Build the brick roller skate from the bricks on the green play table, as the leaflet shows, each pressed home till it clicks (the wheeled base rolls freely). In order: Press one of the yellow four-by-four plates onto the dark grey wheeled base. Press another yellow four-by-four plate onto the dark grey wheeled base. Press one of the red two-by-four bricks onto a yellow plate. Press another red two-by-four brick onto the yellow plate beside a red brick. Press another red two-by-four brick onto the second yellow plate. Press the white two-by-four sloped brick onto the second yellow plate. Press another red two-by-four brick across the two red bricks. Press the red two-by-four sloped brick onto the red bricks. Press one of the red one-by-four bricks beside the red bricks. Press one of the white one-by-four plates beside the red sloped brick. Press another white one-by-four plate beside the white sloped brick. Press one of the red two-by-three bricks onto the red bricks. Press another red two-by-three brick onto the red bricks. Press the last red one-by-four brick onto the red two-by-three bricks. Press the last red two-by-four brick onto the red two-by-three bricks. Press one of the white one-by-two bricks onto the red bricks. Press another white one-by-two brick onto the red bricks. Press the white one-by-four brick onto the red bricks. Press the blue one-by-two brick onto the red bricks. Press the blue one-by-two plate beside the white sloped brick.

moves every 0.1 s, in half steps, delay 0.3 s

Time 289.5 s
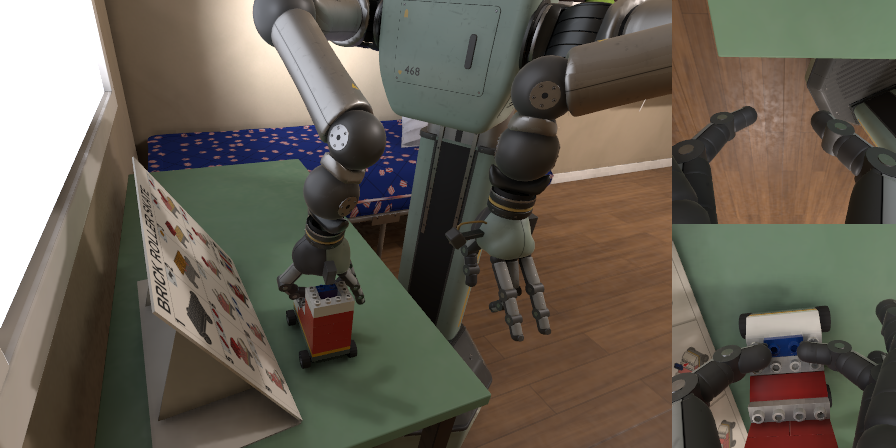C531 R495618384491597522595502531019t500481629i523578645m500518631r477580645e479511429 L563602372500600500469500595044t500532645i523397629m500470647r477397629e626497353

hold
R500500504
R500496504
R500496502
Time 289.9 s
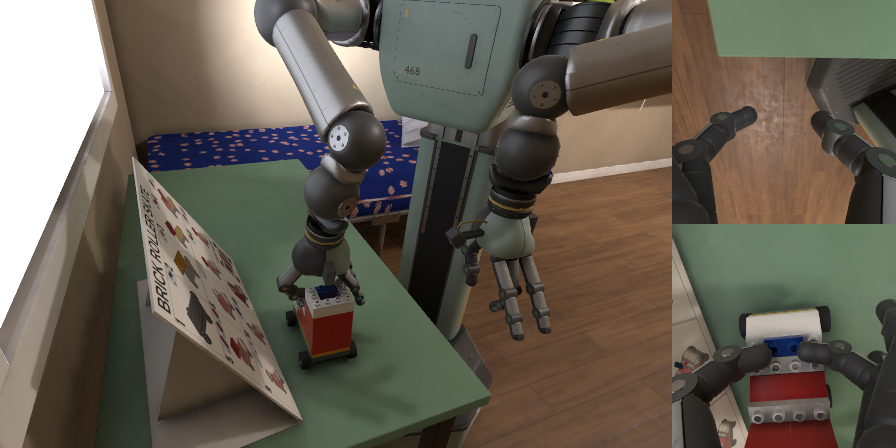C531 R495618383491597522595502531019t500481629i523578645m500518631r477580645e479511428 L563601372500600500469500595044t500532645i523397629m500470647r477397629e626497353

hold
R500502502
R500504502
R500504502
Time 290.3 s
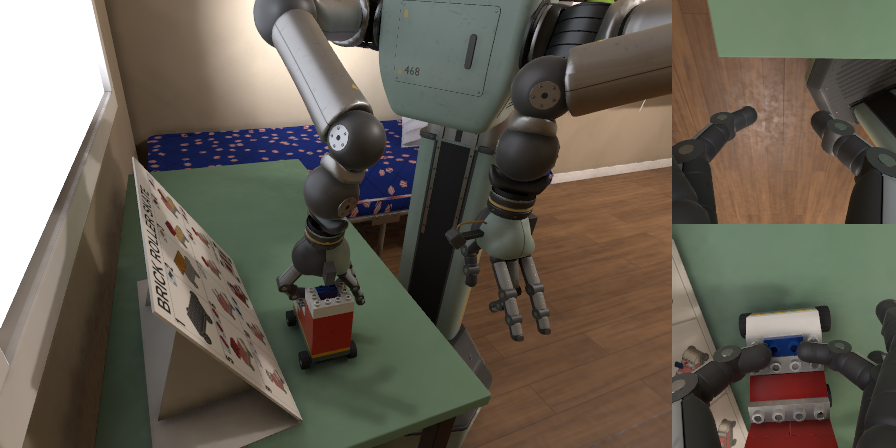C531 R495618383491597522595502531019t500481629i523578645m500518631r477580645e479511428 L563602372500600500469500595044t500532645i523397629m500470647r477397629e626497353

hold
hold
R498500504
R498496504
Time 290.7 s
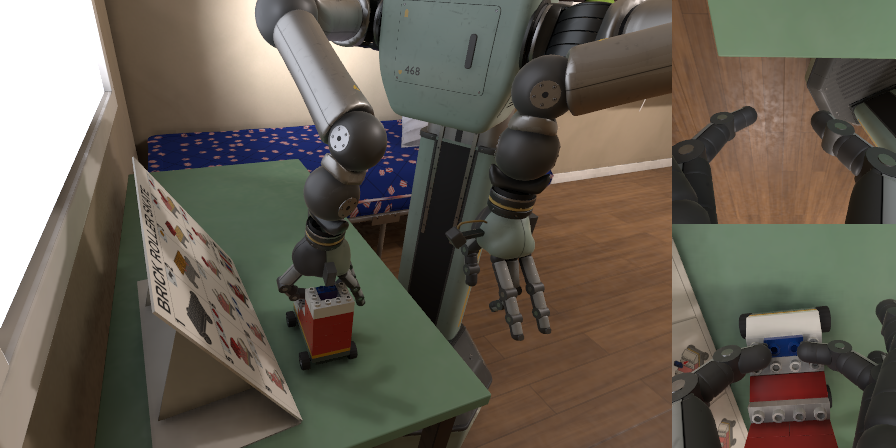C531 R495618383491597522595502531019t500481629i523578645m500518631r477580645e480511428 L563601372500600500469500595044t500532645i523397629m500470647r477397629e626497353

R500496502t500512493m500480488
R500498500
R500502500
R500504502
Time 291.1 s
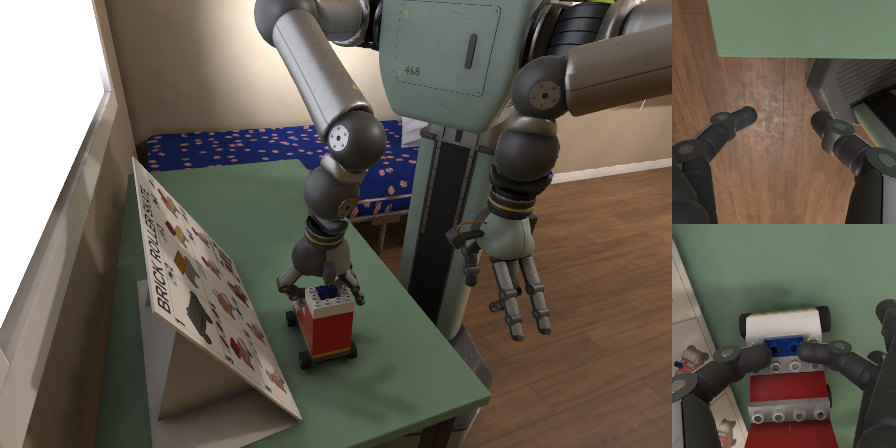C531 R495618383491597522595502531019t500481629i523578645m500518631r477580645e480511428 L563602372500600500469500595044t500532645i523397629m500470647r477397629e626497353

hold
hold
R498508504
R498512504
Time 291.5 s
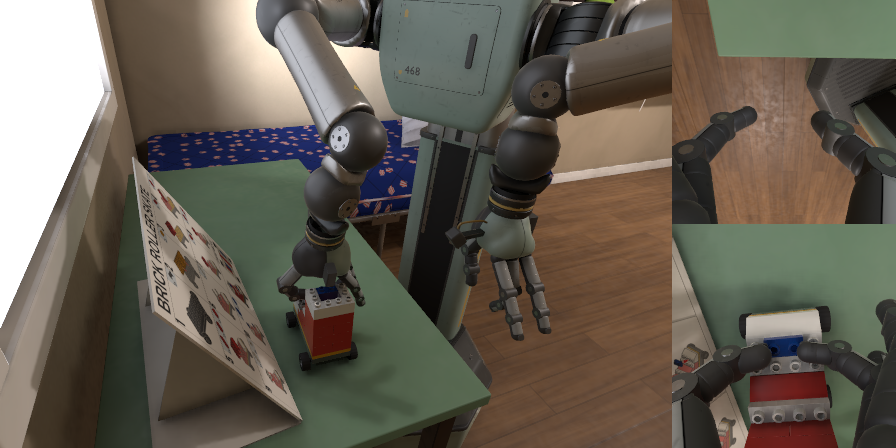C531 R495618383491597522595502531019t500481629i523578645m500518631r477580645e480511428 L563601372500600500469500595044t500532645i523397629m500470647r477397629e626497353

R498514504
R498516504
hold
hold
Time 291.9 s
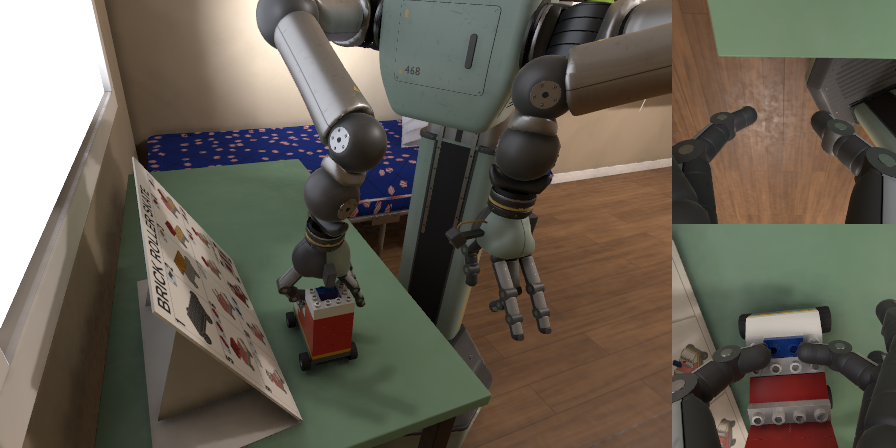C531 R495618383491597522595502531019t500481629i523578645m500518630r477580645e480511428 L563601372500600500469500595044t500532645i523397629m500470647r477397629e626497353

hold
hold
Rt500512494m500481491
hold
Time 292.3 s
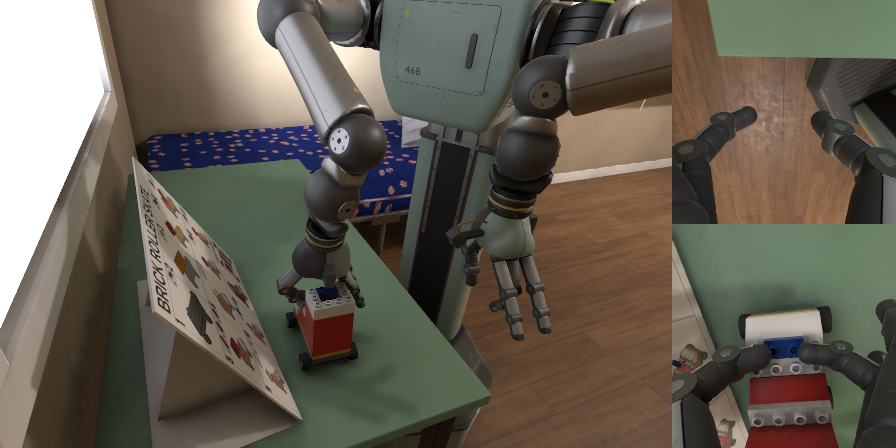C531 R495619383491597522595502531019t500481628i523578645m500518629r477580645e480512428 L563601372500600500469500595044t500532645i523397629m500470647r477397629e625497353

hold
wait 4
R499516506
R499520506
hold
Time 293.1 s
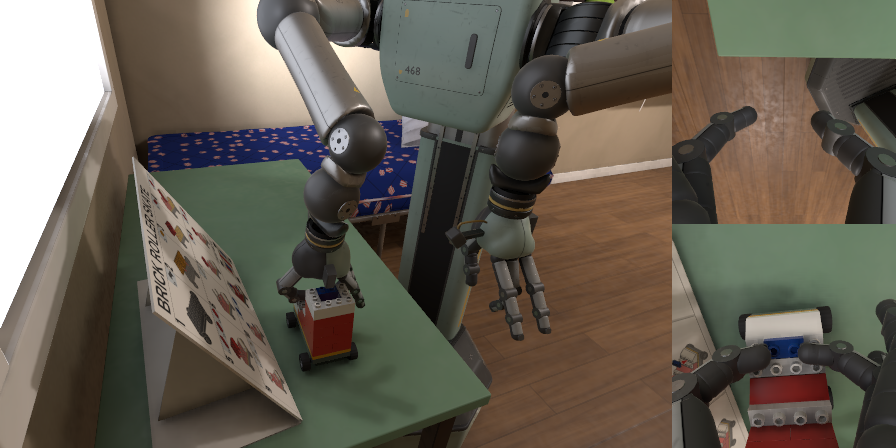C531 R495619383491597521595502531019t500481628i523578645m500518629r477580645e480512428 L563601372500600500469500595044t500532645i523397629m500470647r477397629e625497353

hold
hold
hold
hold
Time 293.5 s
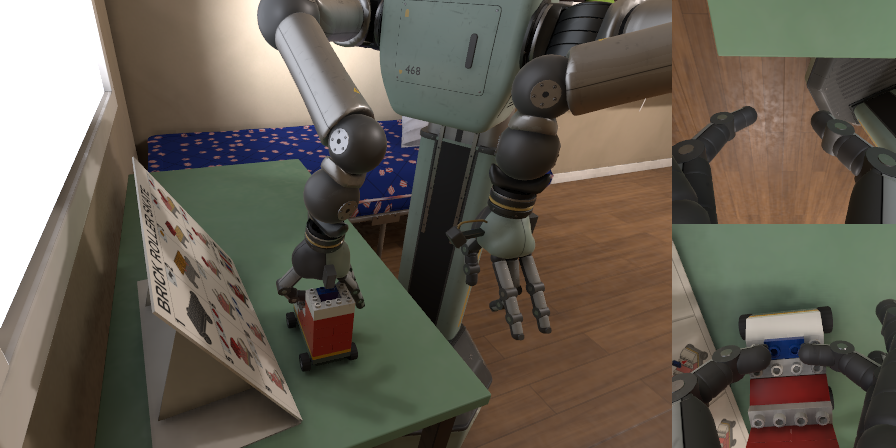C531 R495619383491597521595502531020t500481628i523578645m500518629r477580645e480512428 L563601372500600500469500595044t500532645i523397629m500470647r477397629e625497353

hold
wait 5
R499520508
R499522508e508508495
hold
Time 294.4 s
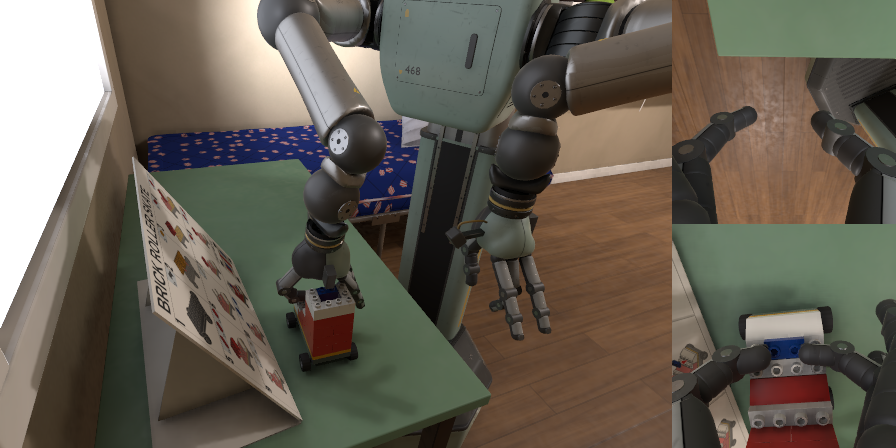C531 R495619382491597521595502531020t500481628i523578645m500519629r477580645e480512428 L563601372500600500469500595044t500532645i523397629m500470647r477397629e625497353

hold
hold
hold
hold
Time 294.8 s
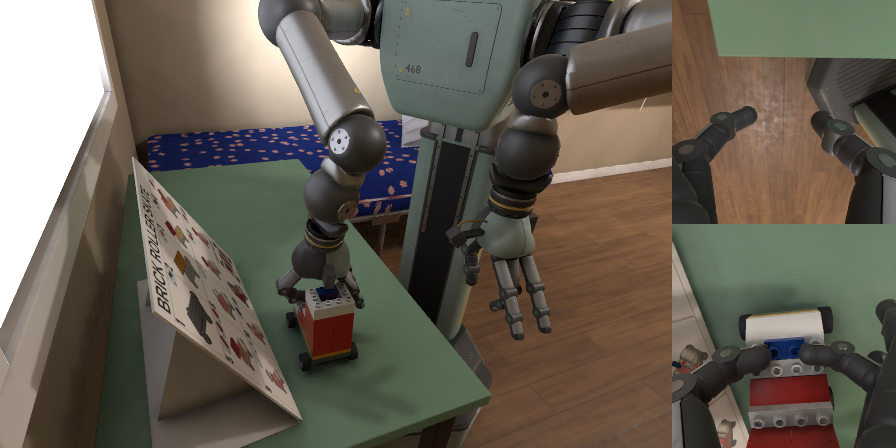C531 R495619383491597521595502530020t500481627i523578645m500519628r477580645e481511428 L563601372500600500469500595044t500532645i523397629m500470647r477397629e625497353

hold
hold
hold
hold
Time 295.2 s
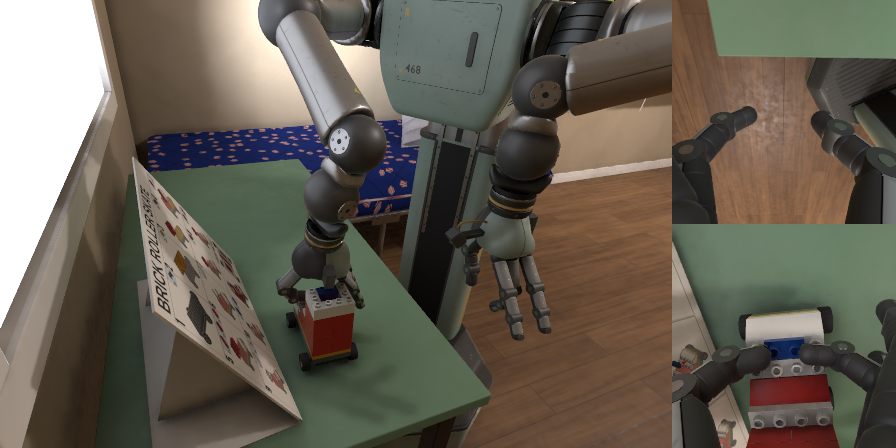C531 R495619383491597521595502530020t500481627i523578645m500519628r477580645e481511428 L563601372500600500469500595044t500532645i523397629m500470647r477397629e625497353

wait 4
R501514506t500508498m500486496
R501508506500500500500t500502499m500496499
R499504506t500499500m500499500
R499500506m500501500
R498498504t500498500
R500498504m500502500
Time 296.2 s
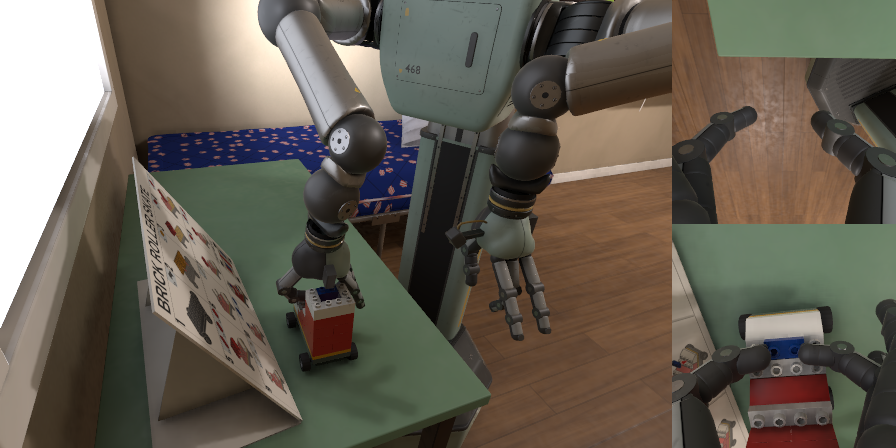C531 R495619383491597521595502531020t500481628i523578645m500518629r477580645e480511428 L563601372500600500469500595044t500532645i523397629m500470647r477397629e625497353

R500498504t500496500m500504501
R500496504t500495500i500505498m500505501r500504498
R500492502t500495501i500513493r500513493
R500486502i500516491m500503501r500517489
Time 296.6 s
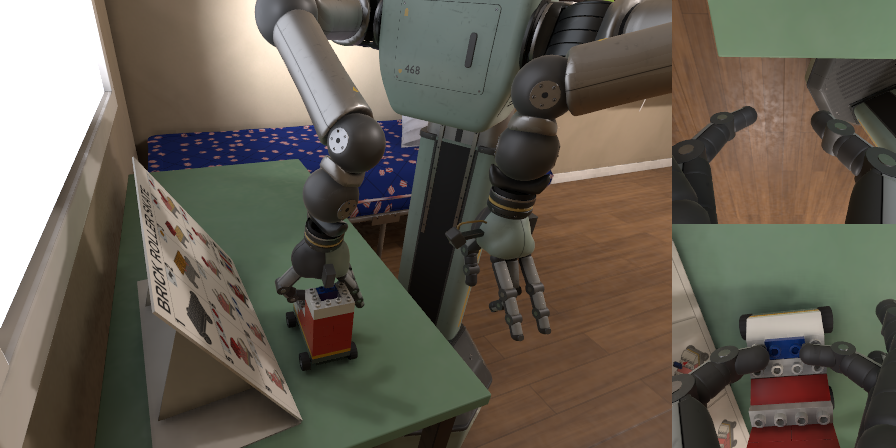C531 R495619383491597521595502530022t500479627i523578645m500519628r477580645e480511428 L563601372500600500469500595044t500532645i523397629m500470647r477397629e625497353

R500484502i500513491r500514490
R500484504i500512491m500501501
Rt500499501i500509493
Ri500507495r500505496
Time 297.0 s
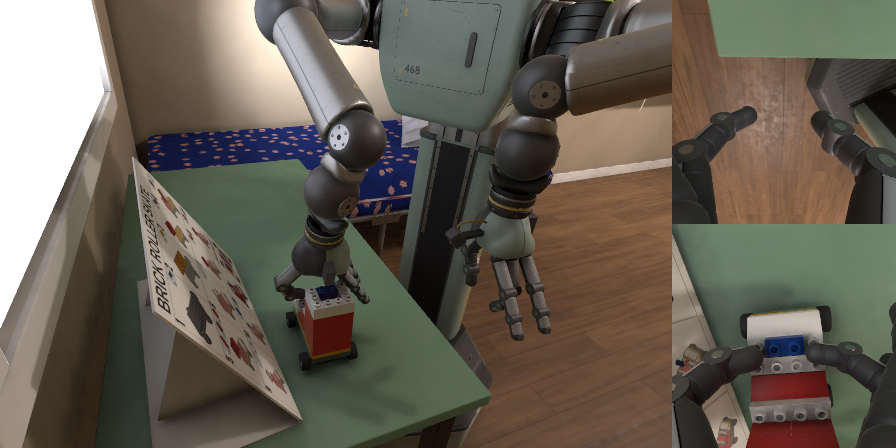C531 R495617383491597521595502530031t500475628i523589640m500524629r477592638e480510428 L563601372500600500469500595044t500532645i523397629m500470647r477397629e625497353

hold
Ri500501499
R498498502t500502500m500499500r500505495
Rt500505500m500495500
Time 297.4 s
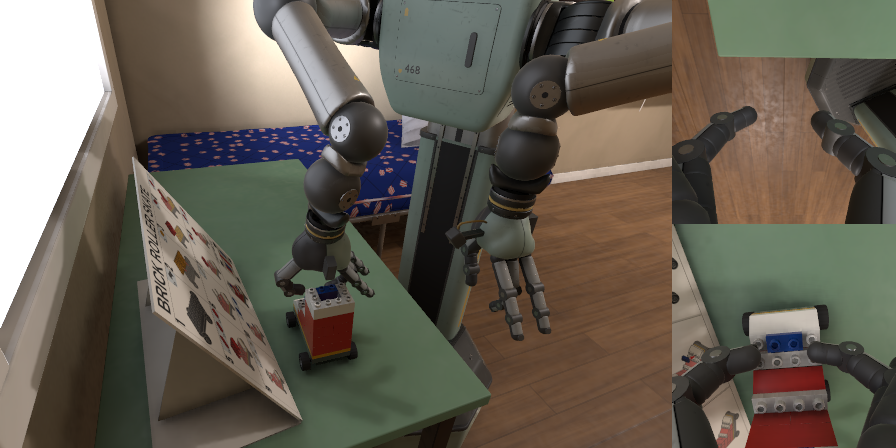C531 R495615383491597521595502530034t500473629i523601630m500525630r477596635e479508429 L563601372500600500469500595044t500532645i523397629m500470647r477397629e625497353

Rt500505500r500503497
Rt500504500m500495500
Rt500503500m500495500
Rm500495500
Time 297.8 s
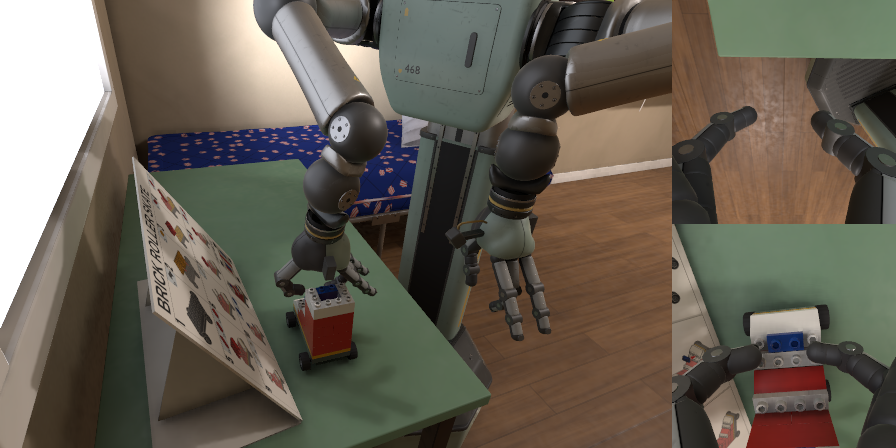C531 R495615383491597521595502530031t500475629i523600631m500524630r477599632e479508429 L563601372500600500469500595044t500532645i523397629m500470647r477397629e625497353

Rt500503500m500495500
Rt500503500m500495501
Rt500504500m500495501
Rt500504500m500495500
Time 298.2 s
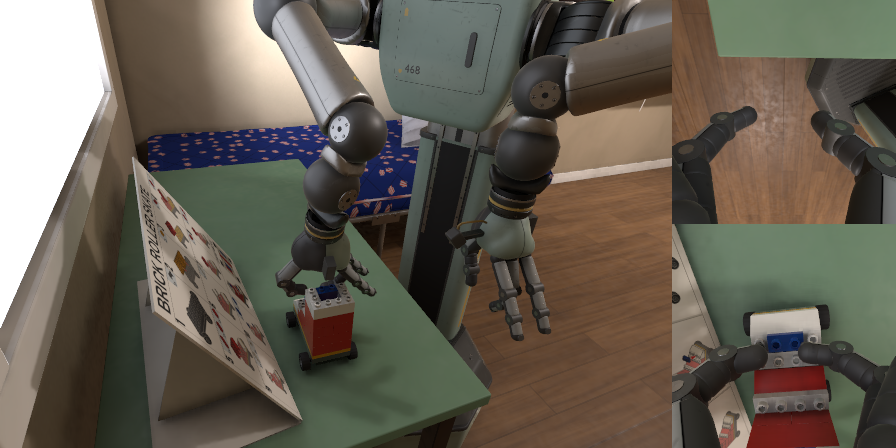C531 R495615383491597521595502530021t500479629i523600632m500517630r477599633e479508429 L563601372500600500469500595044t500532645i523397629m500470647r477397629e625497353

Rt500504500m500494500
Rt500504500m500494500
Rt500505500m500495500
Rt500505499m500496499
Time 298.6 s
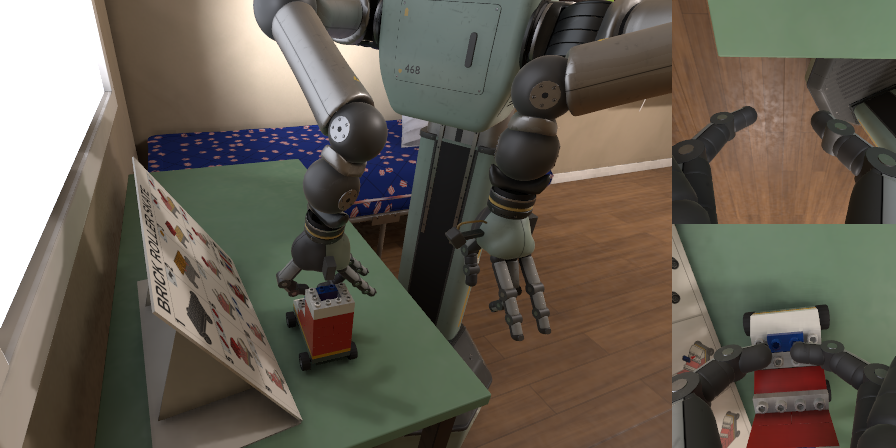C531 R495615383491597521595502530012t500482629i523600632m500512631r477599632e479508429 L563601372500600500469500595044t500532645i523397629m500470647r477397629e625497353

Rt500505499
Rt500505499m500498500
R500500504498500500500t500505500m500499500
R500500504488498497500t500505500
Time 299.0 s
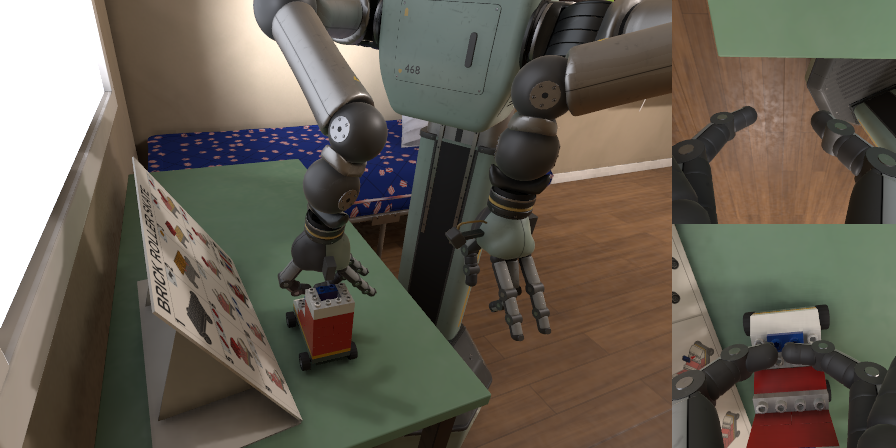C531 R495615383491597521595502530001t500487630i523600632m500506631r477599632e479508429 L563601372500600500469500595044t500532645i523397629m500470647r477397629e625497353

R500500504475496493500t500501499m500497499
R499500506471494491500t500501498i500499500m500495498r500501499
R501500506473494491500t500501498i500498501m500495497r500499500
R502504502481498494500t500502498i500498502r500499501
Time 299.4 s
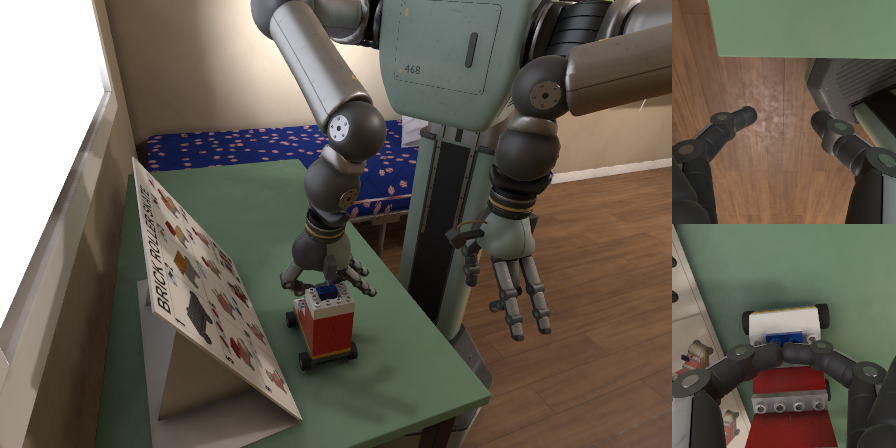C531 R495616383491598518595503531000t500491630i523600632m500506631r477599632e476508430 L563602372500600500469500595044t500532645i523397629m500470647r477397629e625497353

R502508502r500499500
R502510502i500501499r500501499
R500510502
R498512502r500496503
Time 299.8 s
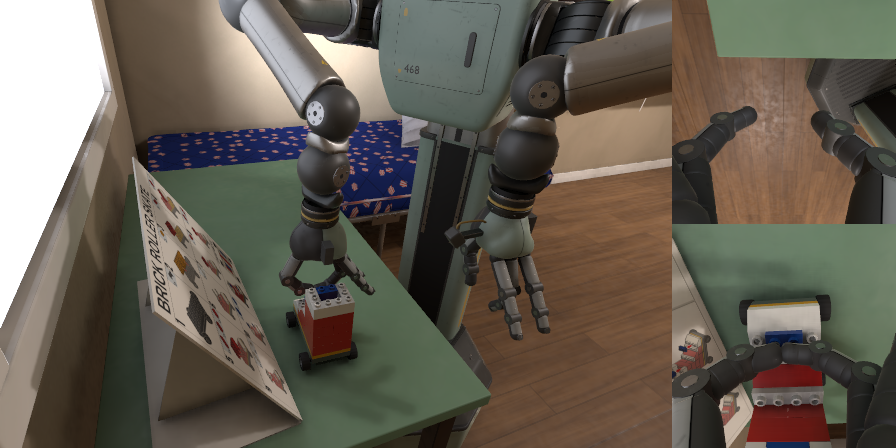C531 R495616383497600499594503533000t500490629i523595636m500504631r477596635e463507438 L563601372500600500469500595044t500532645i523397629m500470647r477397629e625497353

R498514504t500504498m500494497r500496503
Rt500508496m500488493r500496503
Rt500511494i500501499m500483490r500496503
Ri500499501r500494504
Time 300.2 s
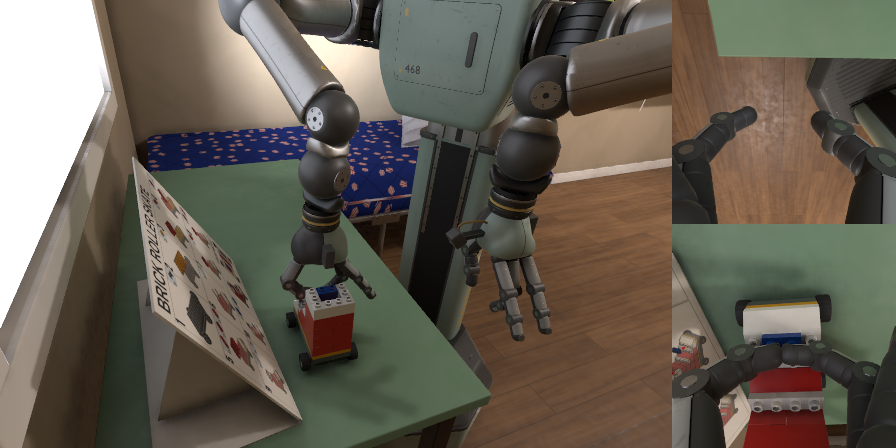C531 R496618383497600499594503533000t500491628i523593637m500504629r477596635e463508438 L563601372500600500469500595044t500532645i523397629m500470647r477397629e626497353

Ri500498501
Ri500499501r500496503
Rr500496502
R497506506i500497502r500498501
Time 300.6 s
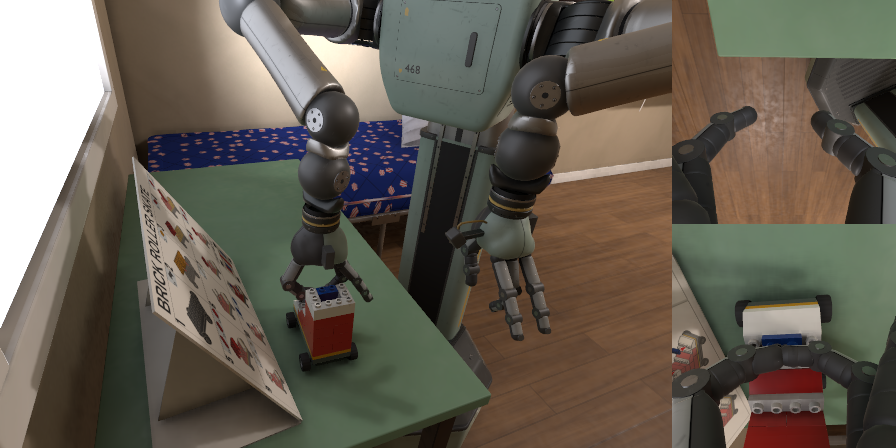C531 R496618383497600498594503533000t500492627i523591639m500503628r477590639e464508438 L563601372500600500469500595044t500532645i523397629m500470647r477397629e625497353

R497502506i500498501r500500499
R498498504r500498501
R498492504i500499501r500496502
R498486504i500497502r500495503
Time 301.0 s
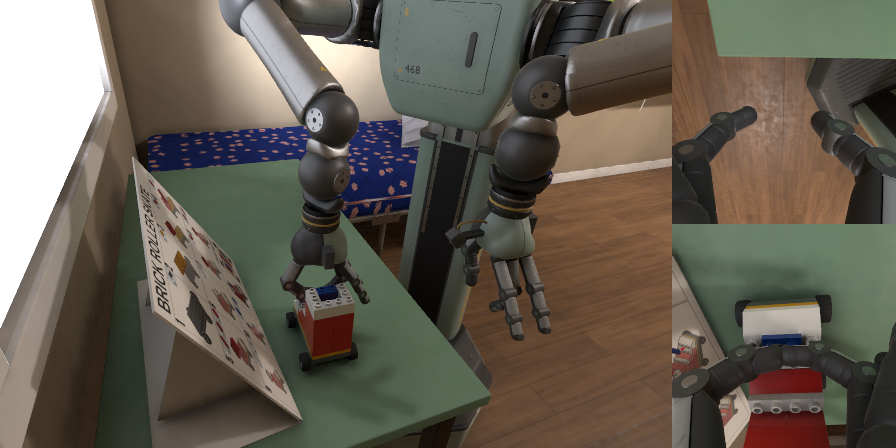C531 R496618383497600499594503533000t500492627i523590640m500503628r477585642e463508438 L563601372500600500469500595044t500532645i523397629m500470647r477397629e625497353

R500480502i500497502m500484489
R500484502i500500499r500498501
R500490502i500501499
Ri500499500
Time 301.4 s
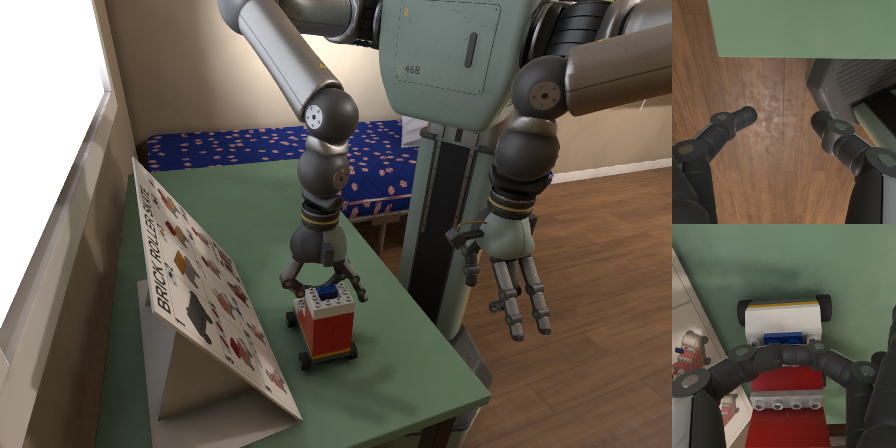C531 R496617383497600499594503533000t500492628i523587641m500503630r477582644e463507438 L563601372500600500469500595044t500532645i523397629m500470647r477397629e625497353

Ri500496502
Rt500509494i500494503m500486490r500499500
R500498504t500505497i500493504m500491495r500495502
R500496504t500501498i500494503m500496497r500494503
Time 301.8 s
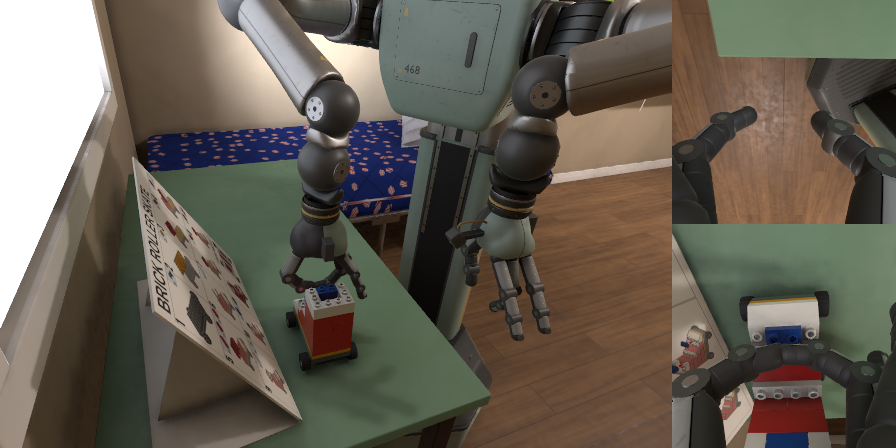C531 R496615383497600499594503533000t500492628i523586641m500503630r477580645e463506438 L563601372500600500469500595044t500532645i523397629m500470647r477397629e625497353

R498482504t500496502i500501500m500503502r500501500
R497462506t500480511i500512493m500521511r500514493
R487454529t500466515i500517490m500538515r500519489
R474456555t500468512i500515490m500536512r500522485e458462543
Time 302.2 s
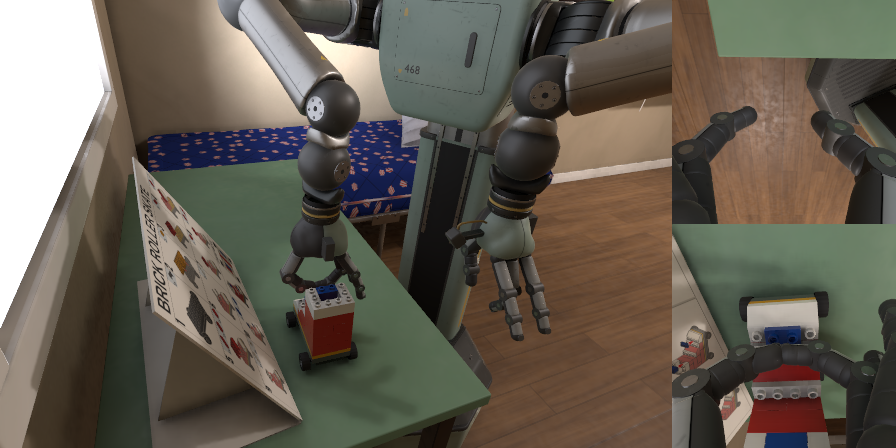C531 R496615383497600499594503533000t500491628i523579645m500503630r477576646e463506438 L563601372500600500469500595044t500532645i523397629m500470647r477397629e625497353

R462468578i500511492
R455482591t500490501r500508493
R453492593502498498500m500503500r500504497
R453494593t500499499i500504496
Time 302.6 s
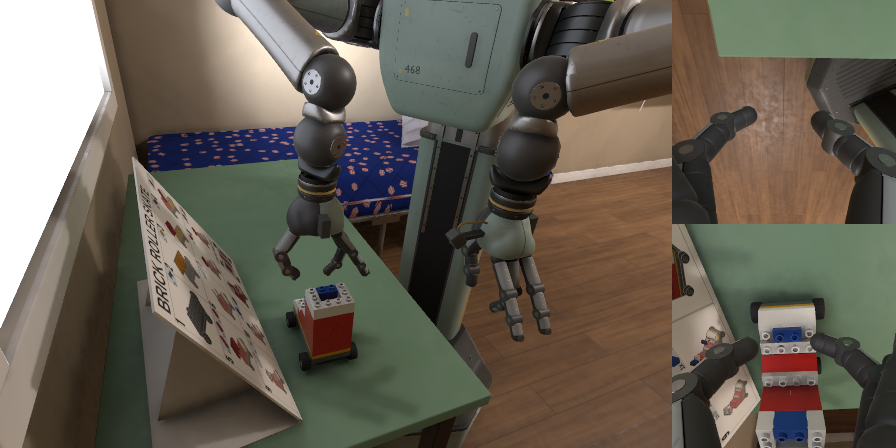C531 R493606389497600499594503533052t500465642i523594636m500535645r477594637e458499444 L563602372500600500469500595044t500532645i523397629m500470647r477397629e625497353

R456494595i500504496e450486580
R456492595t500500501
R456492595t500501500i500503498m500499500
R453494593
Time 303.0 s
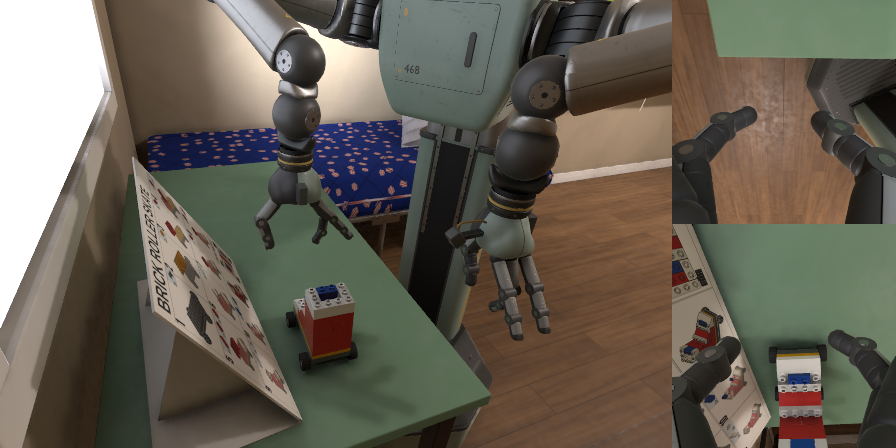C531 R483604409498600499594502534072t500455643i523599632m500544645r477602630e444496460 L563601372500600500469500595044t500532645i523397629m500470647r477397629e626497353

R453494593502500498500t500501500i500504496
R455494593i500502498e472500603
R462494582e481502592
R469494568e488504580
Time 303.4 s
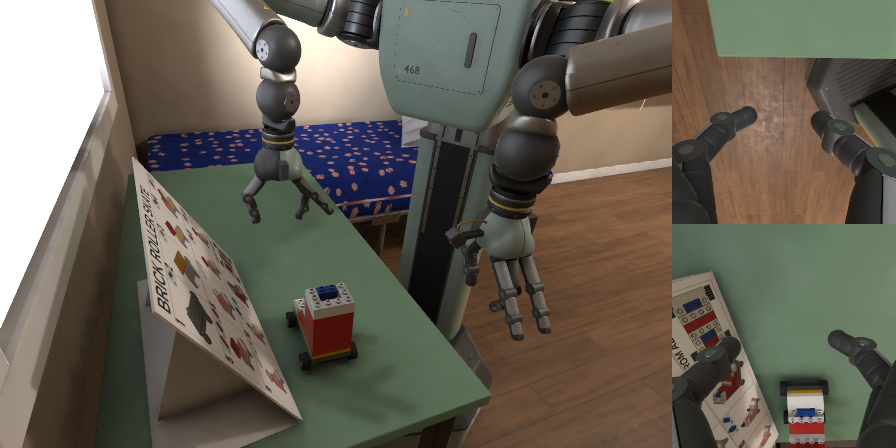C531 R473602429499600499594502534071t500455644i523600631m500544645r477602629e434495480 L563601372500600500469500595044t500532645i523397629m500470647r477397629e626497353

R480496544
hold
hold
hold
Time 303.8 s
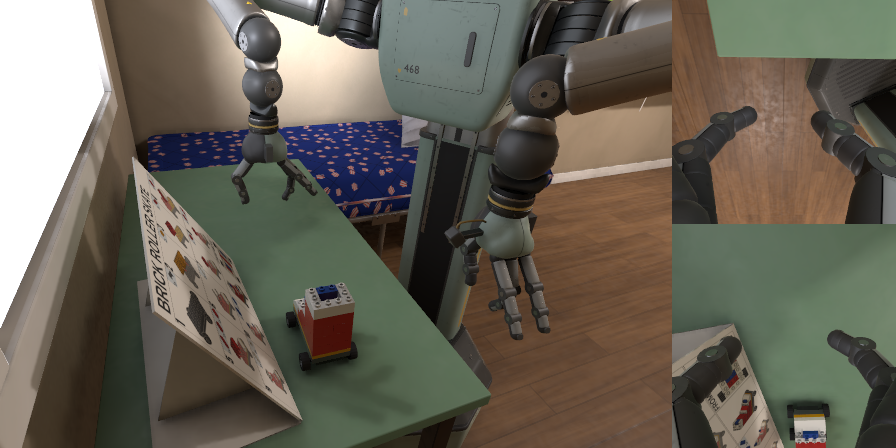C531 R465601447500600499594500534070t500455644i523602629m500543645r477602629e430495502 L563601372500600500469500595044t500532645i523397629m500470647r477397629e626497353

hold
hold
hold
hold
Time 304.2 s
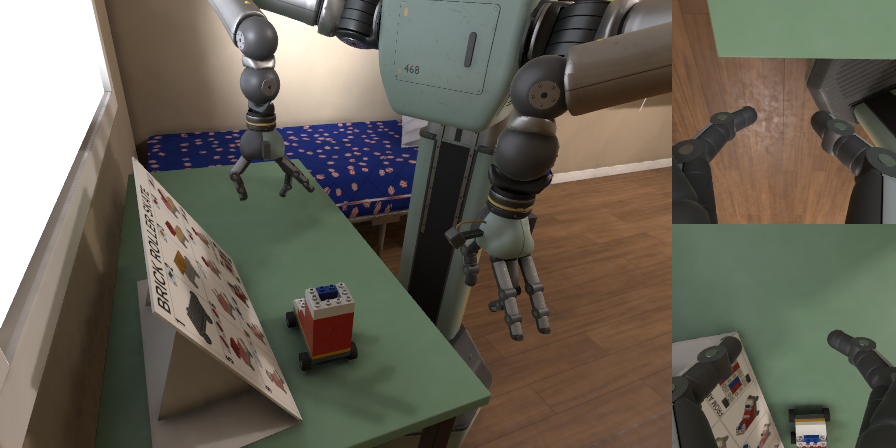C531 R464601449500600500594500534070t500455644i523602629m500543645r477602629e430495504 L563601372500600500469500595044t500532645i523397629m500470647r477397629e625497353

hold
hold
hold
hold
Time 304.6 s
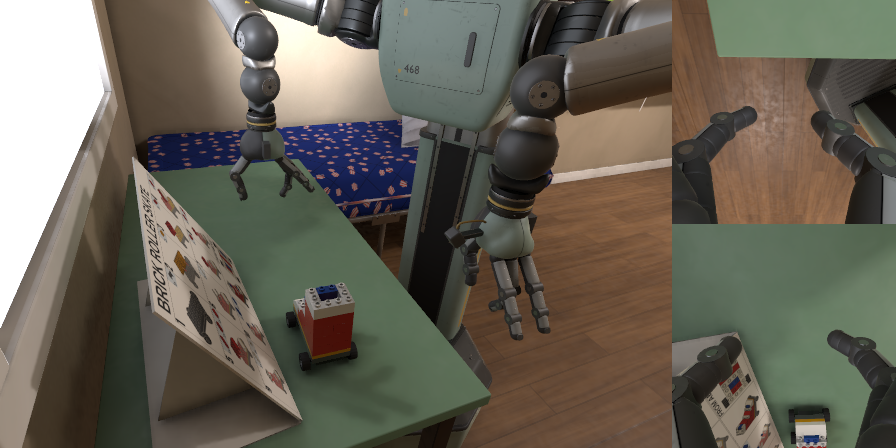C531 R464601449500600500594500534070t500455644i523602629m500543645r477602629e430495504 L563601372500600500469500595044t500532645i523397629m500470647r477397629e625497353

hold
hold
hold
hold
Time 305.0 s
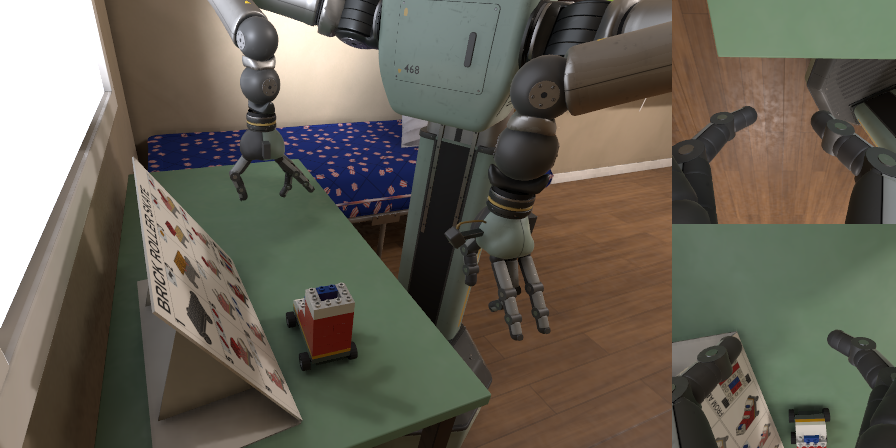C531 R464601449500600500594500534070t500455644i523602629m500543645r477602629e430495504 L563601372500600500469500595044t500532645i523397629m500470647r477397629e625497353

hold
hold
hold
hold
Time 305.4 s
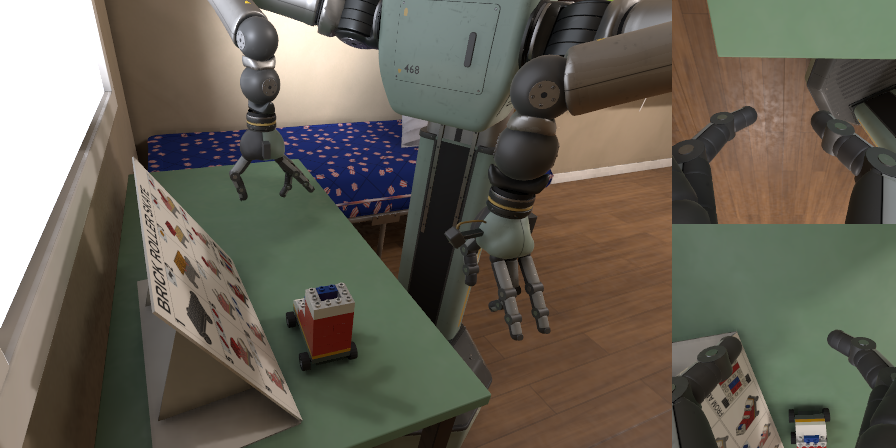C531 R464601449500600500594500534070t500455644i523602629m500543645r477602629e430495504 L563601372500600500469500595044t500532645i523397629m500470647r477397629e625497353

done
